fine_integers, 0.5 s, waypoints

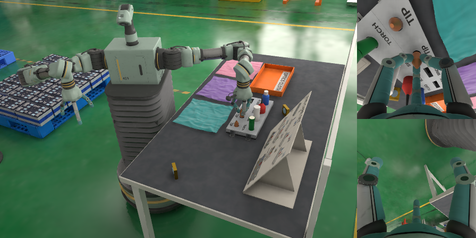R 407 -196 166, 0 0 -100, 0 100 0, 142, tips 0 -82 147, 71 41 147, -71 41 147. L 211 586 64, -2 0 -100, -31 -95 1, 16, tips 0 17 147, 14 -8 146, -14 -8 147. Base. Camera 1561 570 990, -79 -19 -58, -17 98 -9
40702,-19551,16590,7,-31395,12,14210,0,-8182,14668,7070,4081,14674,-7070,4079,14674,21128,58609,6365,30994,-4945,-243,1606,0,1658,14652,1350,-772,14621,-1385,-794,14660,0,0,0

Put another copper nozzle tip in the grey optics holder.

40675,-19561,16600,5,-31403,11,14210,0,-8180,14669,7067,4079,14675,-7068,4078,14675,21045,58551,5131,30961,-4939,-358,107,0,457,14052,72,-86,13943,0,86,13881,-11,1,1
